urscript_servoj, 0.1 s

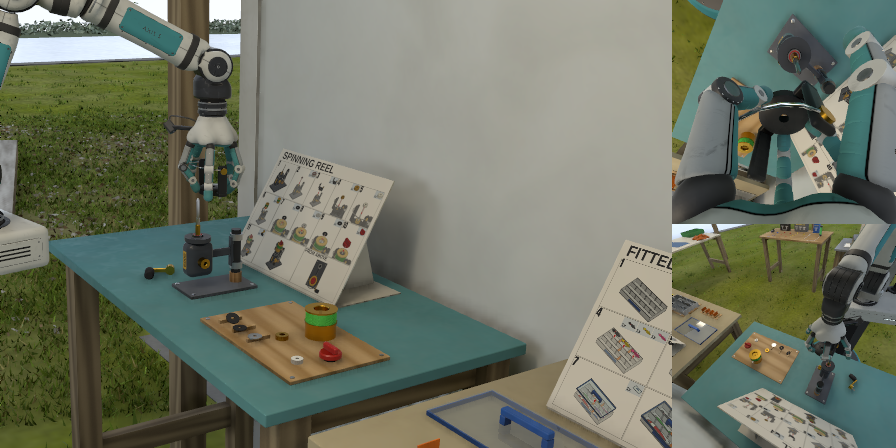R joints 23 9 107 -1 63 4, 498 -191 238, 0 -1 -100, 89 -46 1, 52, tips 0 -33 146, 89 -29 145, 20 28 146, -20 28 147, -89 -29 145. Torso joints 675. Camera -685 -1595 655, 72 64 -26, 67 -74 4
servoj([0.4073, 0.1649, 1.8679, -0.0097, 1.1015, 0.0731])
rq_move(171)
set_thumb([0.000, -0.033, 0.146])
set_index([0.089, -0.029, 0.145])
set_middle([0.020, 0.028, 0.146])
set_ring([-0.020, 0.028, 0.147])
set_little([-0.089, -0.029, 0.145])
set_torso([0.675])

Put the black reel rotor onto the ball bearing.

servoj([0.3469, 0.1313, 1.9121, 0.0016, 1.0978, 0.1445])
rq_move(195)
set_thumb([0.000, -0.025, 0.143])
set_middle([0.016, 0.022, 0.144])
set_ring([-0.016, 0.022, 0.144])
set_little([-0.090, -0.029, 0.145])
